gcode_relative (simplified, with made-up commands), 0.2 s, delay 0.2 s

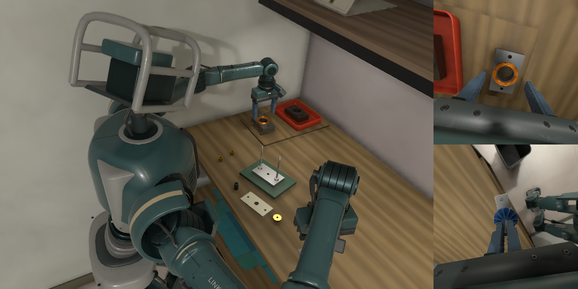R 330 -330 270, 0 0 -100, -98 18 0, 7. L 579 442 88, 0 0 -100, -99 -11 0, 76. Base. Camera -29 -704 930, 26 74 -62, 95 -32 1

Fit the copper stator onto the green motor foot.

T1 G91 G1 X0.0 Y0.0 Z0.0 A0.0 B0.0 C0.0 S0.2
T2 G91 G1 X0.2 Y0.0 Z-16.4
